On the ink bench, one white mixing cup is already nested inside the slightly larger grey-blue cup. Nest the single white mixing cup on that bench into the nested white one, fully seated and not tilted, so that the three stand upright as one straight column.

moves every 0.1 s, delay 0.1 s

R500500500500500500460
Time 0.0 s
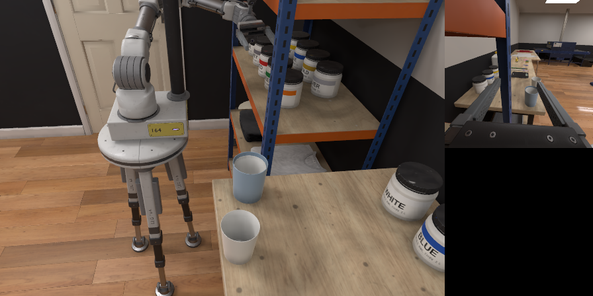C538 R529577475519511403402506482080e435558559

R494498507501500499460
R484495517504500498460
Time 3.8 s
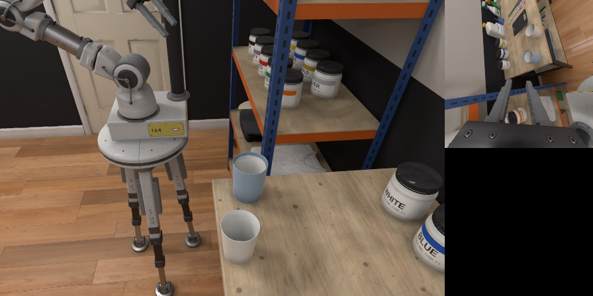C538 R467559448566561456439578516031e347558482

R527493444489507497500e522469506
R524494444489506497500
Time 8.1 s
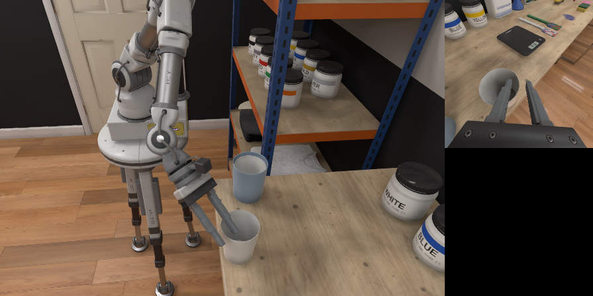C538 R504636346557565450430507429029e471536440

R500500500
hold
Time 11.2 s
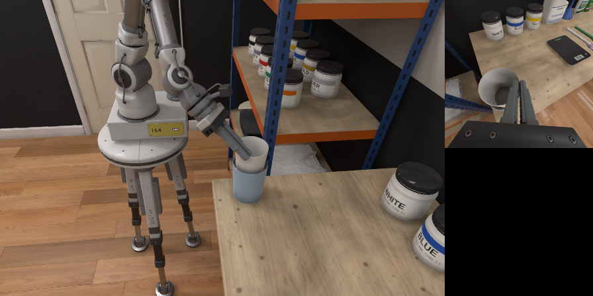C538 R516620394568567472458504409004e449516467

R500512500
hold
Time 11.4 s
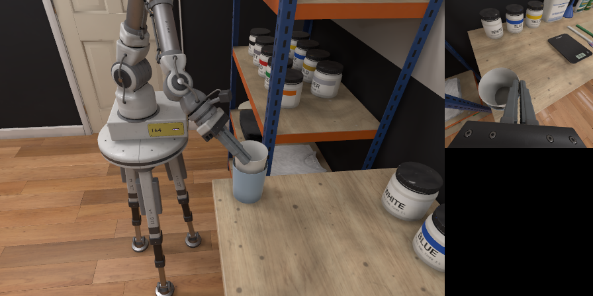C538 R516623393568567472458504409004e451517466

hold
R500502500
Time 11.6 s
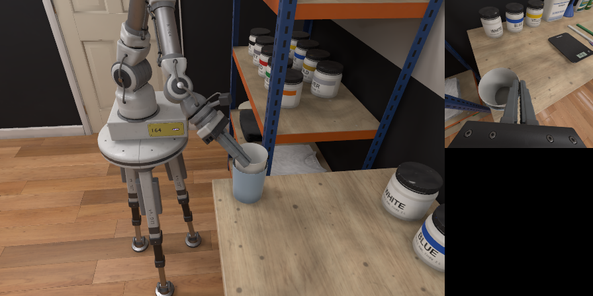C538 R516624393568567472458504409004e453518465

hold
R500501500
R500501500500500500537
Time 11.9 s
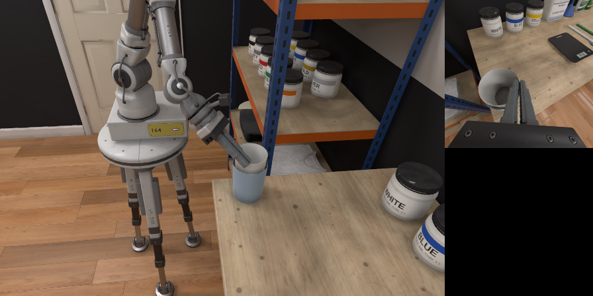C538 R516624393569567472458504409004e453518465

hold
hold
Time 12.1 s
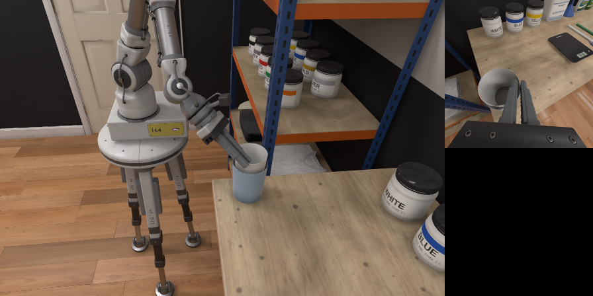C538 R516624393569567472458504409006e453518465

hold
hold
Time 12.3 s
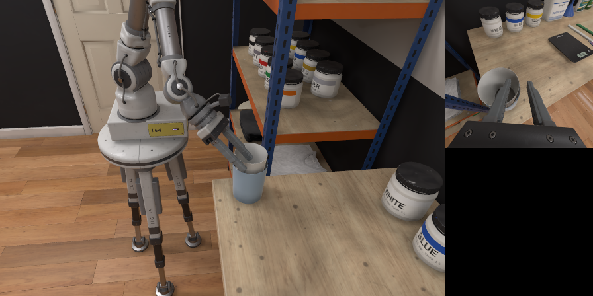C538 R516625393569567472458504409040e453518465

hold
R498495501
R495485503
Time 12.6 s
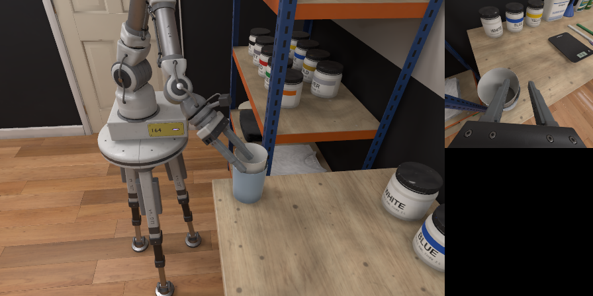C538 R516625393568567472458504409041e453518465

R489474505
R483465508
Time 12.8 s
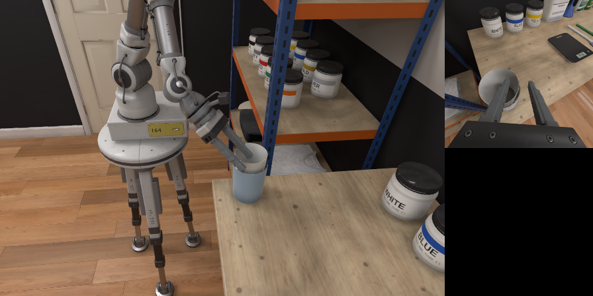C538 R516623394568567472458504409041e450517466

R478463510
R475464512
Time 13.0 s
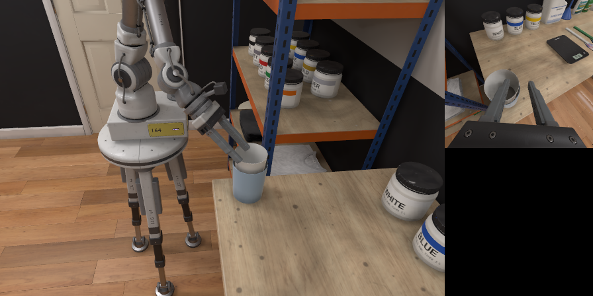C538 R513616395569567472458504409041e442515469

R477471510
R482478508
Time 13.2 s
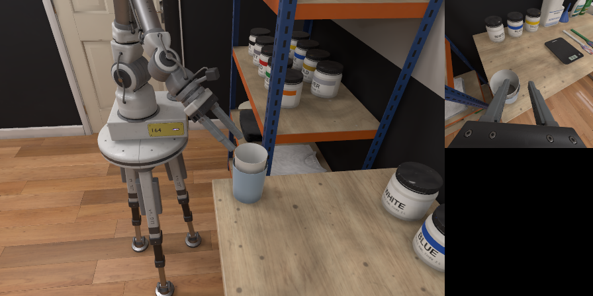C538 R508609397569567471458504409041e431513473

R489487505
R495494503
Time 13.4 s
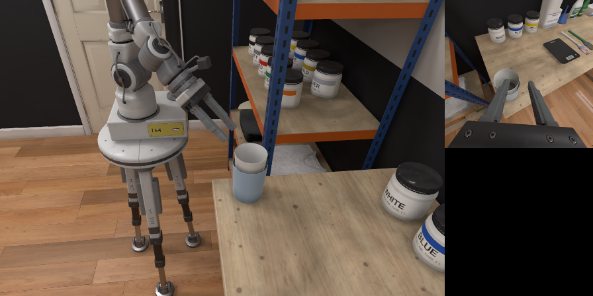C538 R505605399569567471458504409041e423512476

hold
hold
